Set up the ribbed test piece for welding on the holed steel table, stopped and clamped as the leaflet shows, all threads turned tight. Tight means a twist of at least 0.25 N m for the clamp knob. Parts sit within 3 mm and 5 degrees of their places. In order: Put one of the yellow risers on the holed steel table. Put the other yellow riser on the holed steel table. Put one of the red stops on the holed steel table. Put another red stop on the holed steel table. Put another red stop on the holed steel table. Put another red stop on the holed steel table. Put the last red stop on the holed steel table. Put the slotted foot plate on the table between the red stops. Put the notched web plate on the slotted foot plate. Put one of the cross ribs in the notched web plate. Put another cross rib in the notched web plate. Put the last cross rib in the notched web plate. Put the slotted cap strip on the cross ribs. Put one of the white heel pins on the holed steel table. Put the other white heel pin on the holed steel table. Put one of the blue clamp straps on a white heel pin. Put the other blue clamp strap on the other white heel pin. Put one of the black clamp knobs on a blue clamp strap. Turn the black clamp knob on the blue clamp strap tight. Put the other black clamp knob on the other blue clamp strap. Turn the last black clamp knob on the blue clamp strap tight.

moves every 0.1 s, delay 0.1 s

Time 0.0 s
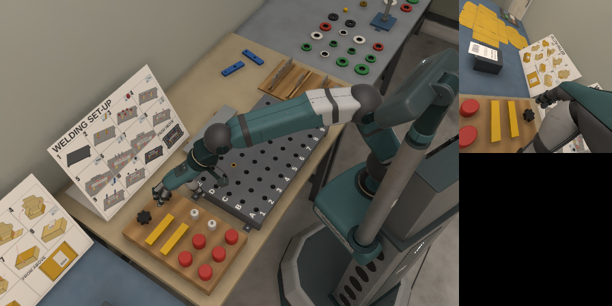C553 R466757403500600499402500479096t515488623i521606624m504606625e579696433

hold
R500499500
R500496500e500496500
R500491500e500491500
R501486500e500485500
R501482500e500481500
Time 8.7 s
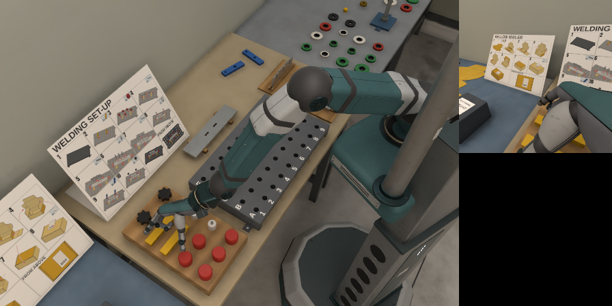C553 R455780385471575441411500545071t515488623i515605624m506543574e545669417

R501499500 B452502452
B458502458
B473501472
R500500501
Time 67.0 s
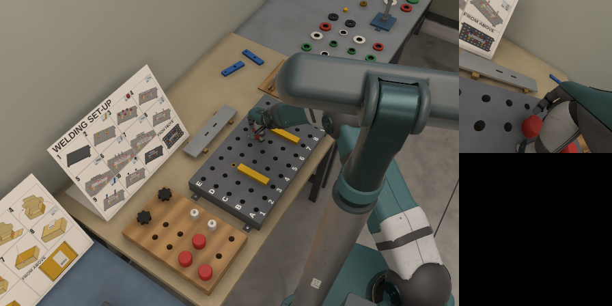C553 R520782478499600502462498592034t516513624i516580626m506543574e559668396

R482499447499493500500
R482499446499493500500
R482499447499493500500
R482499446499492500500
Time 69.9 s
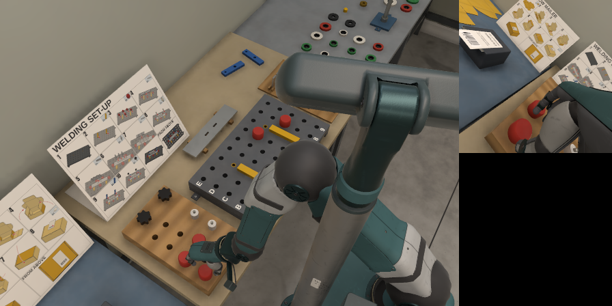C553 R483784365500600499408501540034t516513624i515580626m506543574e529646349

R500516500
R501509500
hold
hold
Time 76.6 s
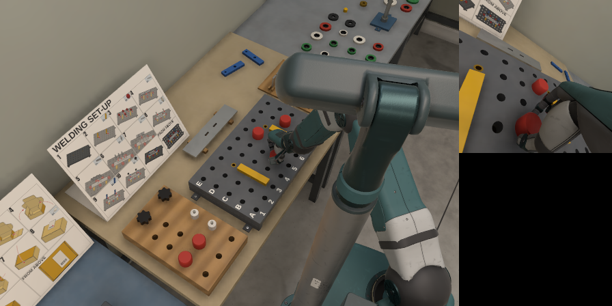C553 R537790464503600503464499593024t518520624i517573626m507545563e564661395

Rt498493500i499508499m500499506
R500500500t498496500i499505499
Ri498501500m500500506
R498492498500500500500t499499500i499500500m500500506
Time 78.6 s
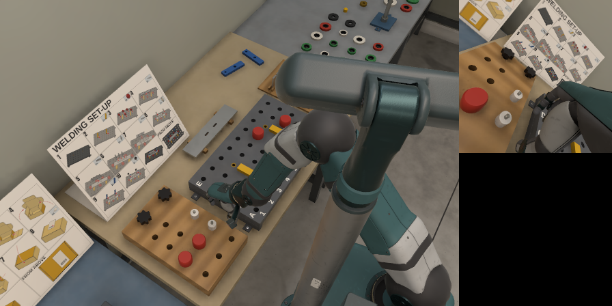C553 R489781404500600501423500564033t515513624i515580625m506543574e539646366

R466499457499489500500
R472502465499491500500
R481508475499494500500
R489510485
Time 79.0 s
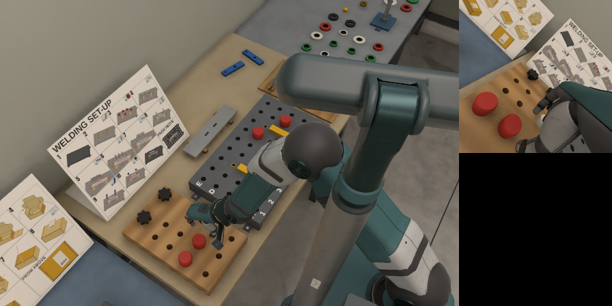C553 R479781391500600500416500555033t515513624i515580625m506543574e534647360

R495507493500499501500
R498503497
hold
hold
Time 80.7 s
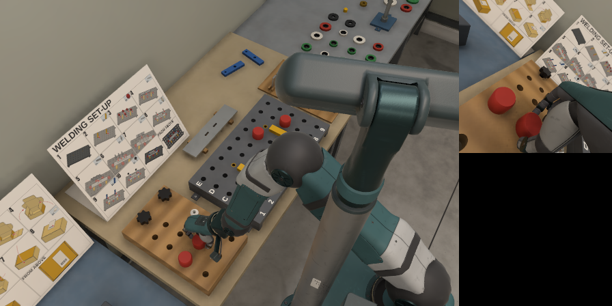C553 R477791388500600500415500553026t515518624i515575625m507543574e528655361

Rt500504500i500499500
Rt500504500i500501500
Rt500504499i500494499
Rt501514497i502483496m500500497
Rt502522494i503474493
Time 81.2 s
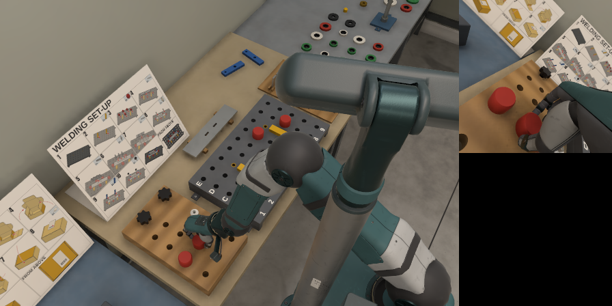C553 R477791388500600500415500553022t515521624i515573625m507543574e528655361

R500497500t502525493i503475492m500500497
R500483500t502526493i503474492m500500497
R501468502m500500497
R505460511500503500500m500500497
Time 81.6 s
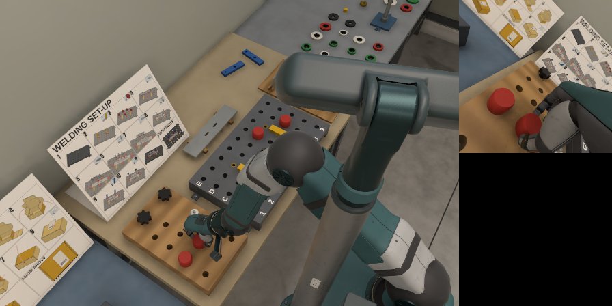C553 R477789388500600500415500553020t516522624i514570625m507543571e529653361

R510463523500506500500m500500497
R515478537500508500500
R519493546500510500500m500500497
R521501551500511500500
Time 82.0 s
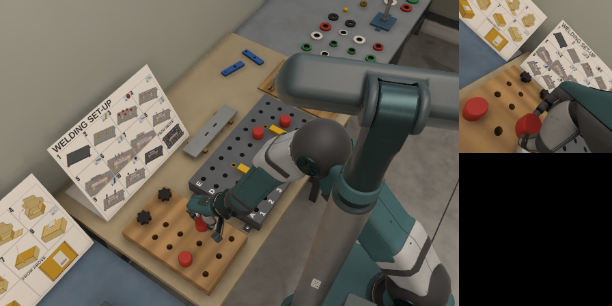C553 R482775399500600500420500560020t516522624i514570625m507544567e539644362

R521503552500511500500t501526492m500500497
R522503552501511500500
R522502552501511500500
R523502552501510500500m500501499
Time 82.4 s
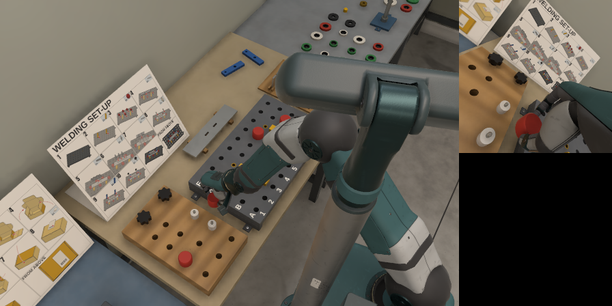C553 R490776419499600500431500572020t515522624i514570625m507544564e543647372

R522502552501510500500
R523503551501510500500
R522502552501509500500
R523502551501509500500
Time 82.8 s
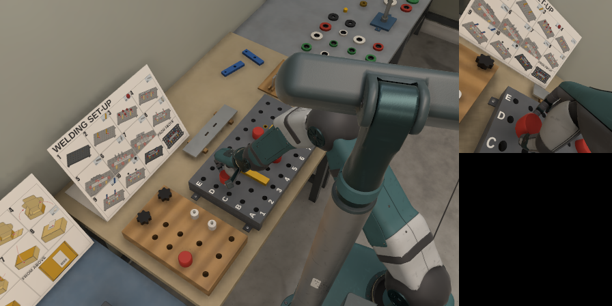C553 R499778440499600500442499581020t515522624i514571625m507545563e548652381

R522502551501508500500
R521502549501508500500
R519503544501507500500
R514509531501505500500
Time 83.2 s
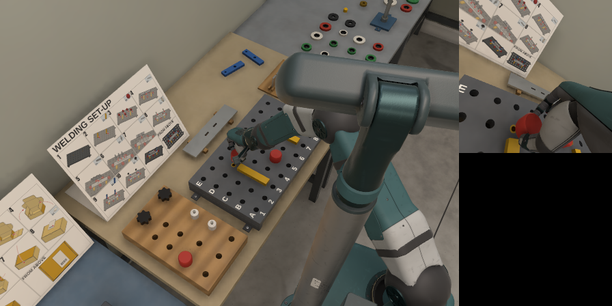C553 R506779458499600501450499587020t515522624i514571625m507545563e551658387

R509513517
R505511507501501500500
R502504503
R501501500
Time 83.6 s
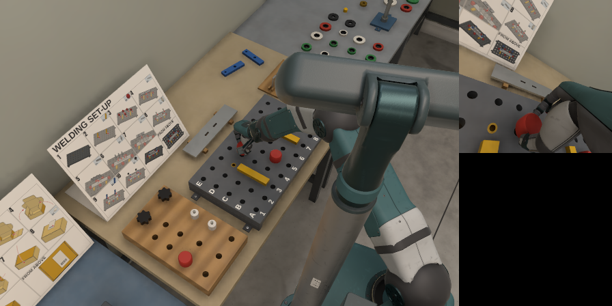C553 R510783467499600501454499589020t515522624i514571625m507545563e553664392

hold
hold
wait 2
R498500499
R498501499500499500500
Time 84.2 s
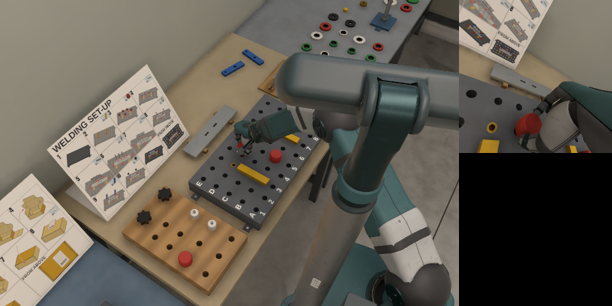C553 R510783467499600502454498589020t515522624i514571625m507545563e553664392

R499504499
R500505500
R500505500
R500505500t500525493
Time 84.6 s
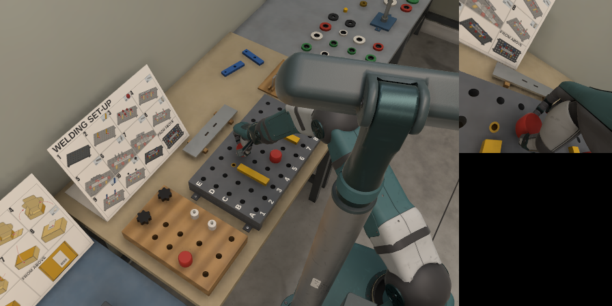C553 R509785467499600502454498589020t515522624i514571625m507545563e552665392

R500506500
R500506500
R501505500
R501505500
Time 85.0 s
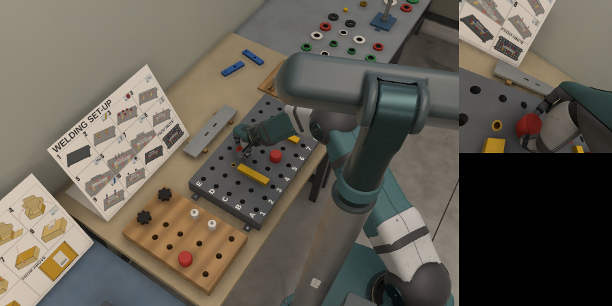C553 R509788467499600502454498589020t514522624i514571625m507545563e552667393

R500505500
R500504500
hold
hold
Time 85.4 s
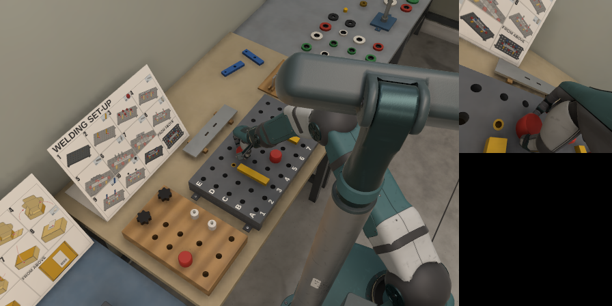C553 R509789467499600502454498589020t514522624i514571625m507545563e552668393

R501502499t501513497i503487497
Rt500499500i500499500
Rt500498500i500502500
Rt500496500i499503500
Rt500492500i500507500m500499503
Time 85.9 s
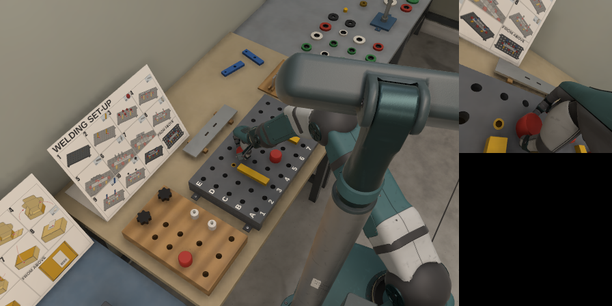C553 R509790467499600502454498589023t514520624i514573625m507545563e552669394

R500500500t501493500i501508500m500500506
Rt501496500i501505500m500498507
Rm500500506
R499492497t501499500m500500505
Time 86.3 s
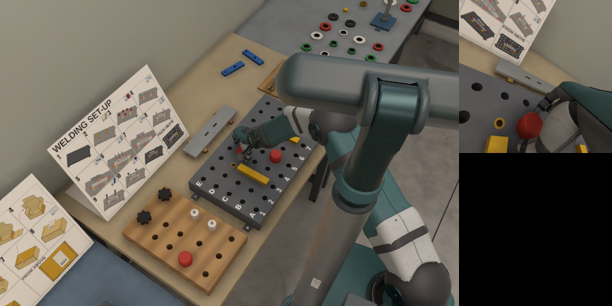C553 R509790467499600502454498589033t514514624i515580625m507543569e552669394

R497478492500499500500m499501504
R491474479500497500500
R484484462500494500500
R478495451499492500500
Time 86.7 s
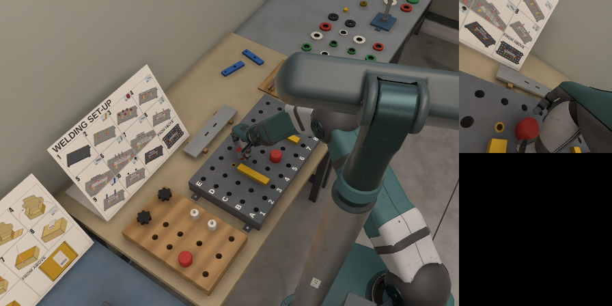C553 R507782461499600502451498587034t515513624i515580625m506544574e551660388

R476499447499491500500
R475499446499490500500
R475499445499490500500
R475499446499490500500
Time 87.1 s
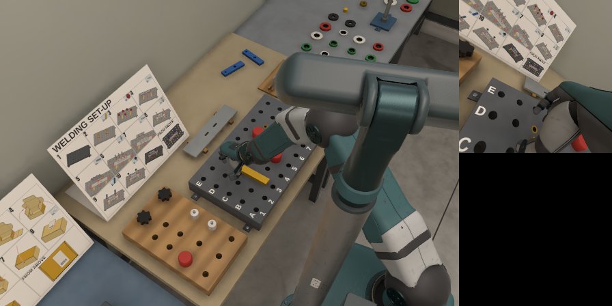C553 R499782443499600501442498581034t515513624i515580625m506544574e547655382

R476500446499490500500
R475499446499489500500
R475499445499488500500
R474499445499488500500
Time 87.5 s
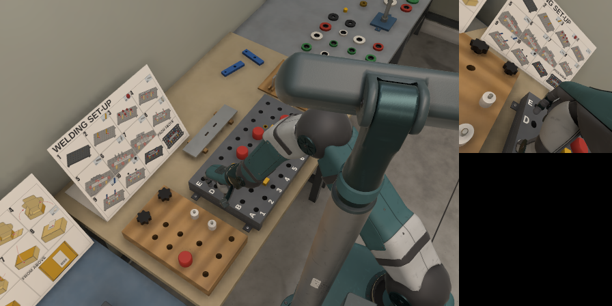C553 R489781421499600501430499572034t515513624i515580625m506544574e541651373

R475499445499488500500
R475499445499488500500
R475499444499488500500
R475499445499488500500
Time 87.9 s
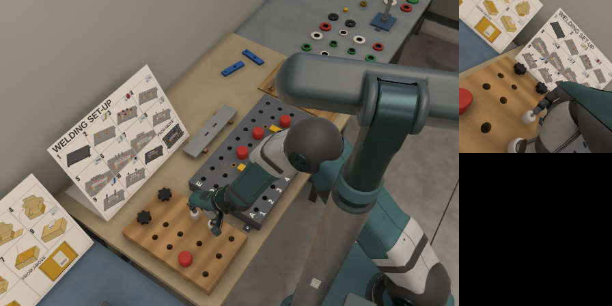C553 R479781399500600500419500559034t515513624i515580625m506544574e535648363

R477499448500488500500
R481502456500490500500
R486508469499493500500
R492511482499496500500
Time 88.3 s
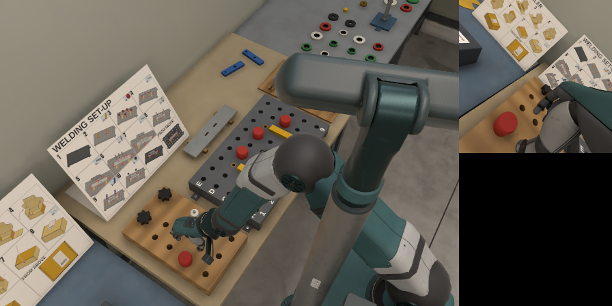C553 R470781378500600500410500544034t515513624i515580625m506544574e528648353

R496507492
R499503497
hold
R500500499
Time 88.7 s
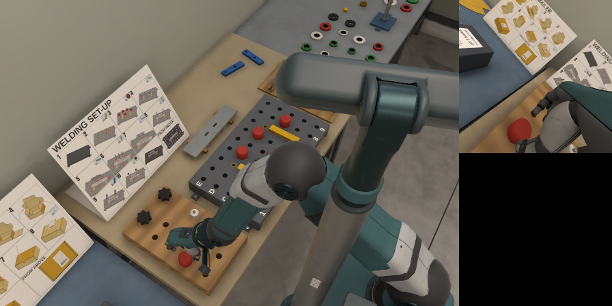C553 R468784375500600500409500542034t515513624i515580625m506544574e527650352

hold
hold
R501508500
R501516500
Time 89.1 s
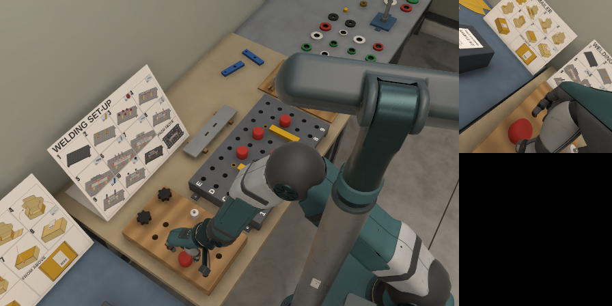C553 R468784374500600500409500542034t515513624i515580625m506544574e526651352

R500518500
R500514500
R501507500
R501503500
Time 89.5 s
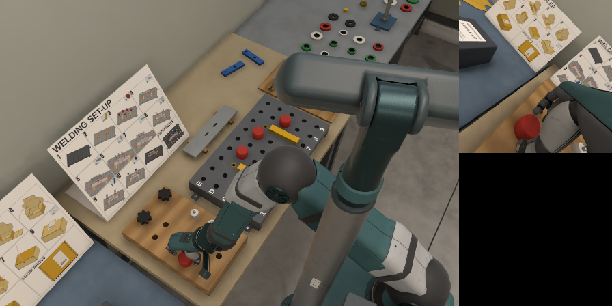C553 R468790374500600500409500542034t515513624i515580625m506544574e523655353

hold
Rt500505500i500495500
hold
Rt500505500i500495500
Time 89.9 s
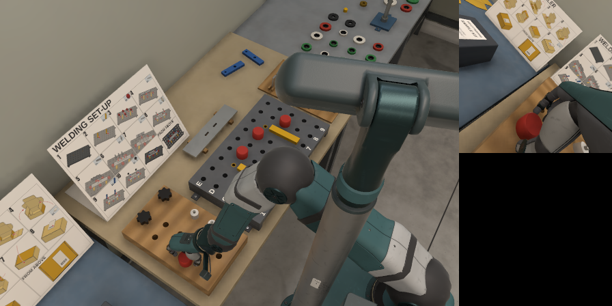C553 R468791374500600500409500542031t515515624i515578625m506544574e523655354

Rt500504500i500495500
Rt500504500i500495500
Ri500495500
Rt500504500i500501500
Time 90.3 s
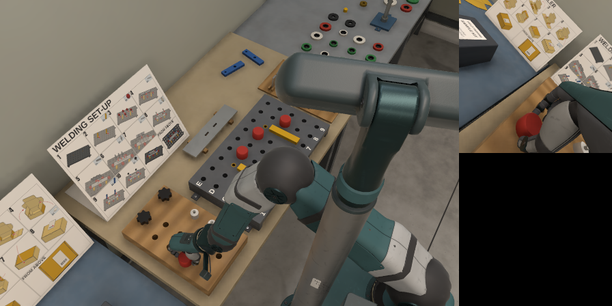C553 R468791374500600500409500542024t515520624i515573625m506544574e523655354

Rt500499500i500499500
Rt501509498i501490498m500500499
Rt501518496i502479495m501500497
R500497500t502525493i503474492
R500485500m500500497
R501472500500500500500t502526493i503475492m500500497
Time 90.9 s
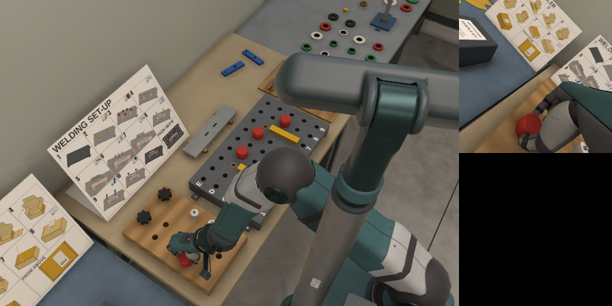C553 R468789374500600500409500542020t515522624i515571625m507544571e524654353

R505464500m500500497
R509465499500501501500i504475492m500500497
R510472499m500500497
R510482499
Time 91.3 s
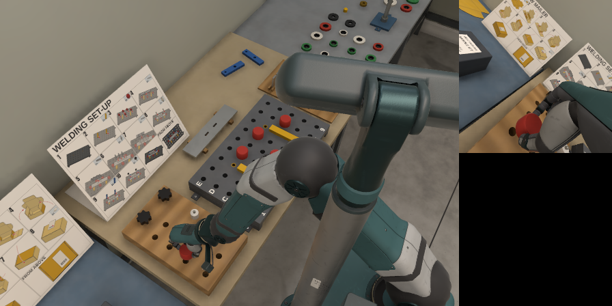C553 R471776374499600500410499543020t515522624i515571625m506544567e532643350

R507491499500500500500m500500497
hold
hold
Rm500501498
hold
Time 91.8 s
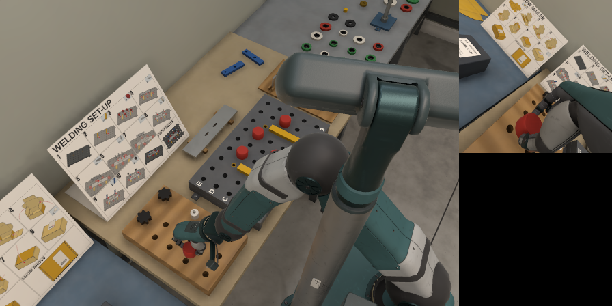C553 R473774374499600500410499543020t515522624i516571625m506544564e534641349

B506500500
B517500501
B530500502
B541500502
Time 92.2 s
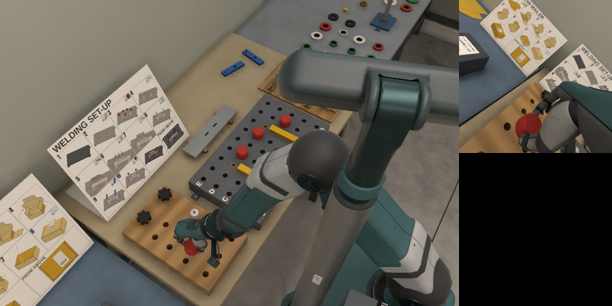C553 R475774379499600500410499543020t515522624i516571625m506545563e537641355

B551500502
B559500503
B564500503
B568500504
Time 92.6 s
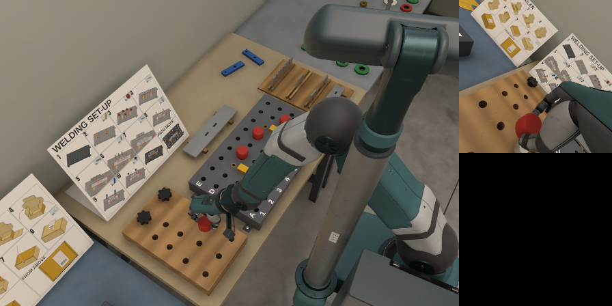C553 R485774399499600500409499542020t515522624i516571625m506545563e547641375

B569500504
B568500504
B564500503
B558500503
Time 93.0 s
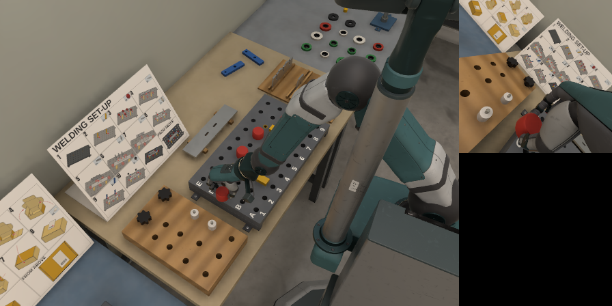C553 R495774421499600500409499541020t515522624i516571625m506545563e556641394

B549500503
B539500502
B528500502
B515500501
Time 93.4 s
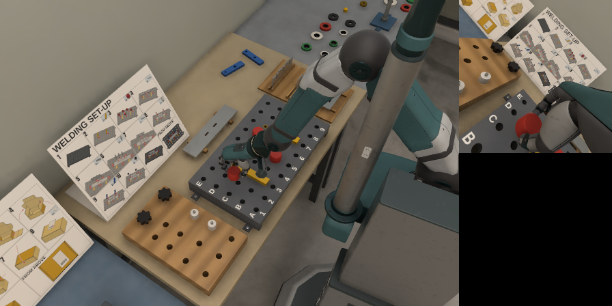C553 R503774437499600500409499541020t515522624i516571625m506545563e564641412

hold
hold
hold
hold
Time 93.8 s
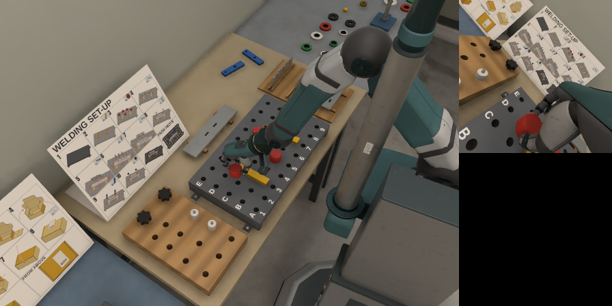C553 R504774439499600500409499540020t515522624i516571625m506545563e566641416

hold
hold
hold
R504510501501500500500
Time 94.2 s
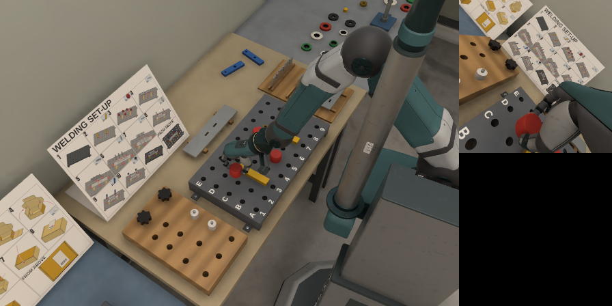C553 R504774439499600500409499541020t515522624i516571625m506545563e566641416

R507519503
R506523502501500500500
R502519501
R501512500
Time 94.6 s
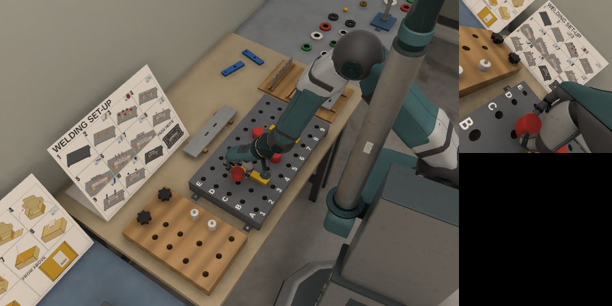C553 R506782440499600501408498540020t515522624i516571625m506545563e562646418

R501505500
hold
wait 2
R501500500
R501501500t504526492
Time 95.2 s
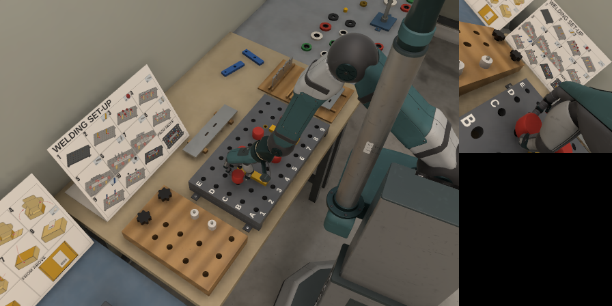C553 R506783440499600501409498540020t515522624i516571625m506545563e561648419

R501503500
R500505500
R500506500
R501506500
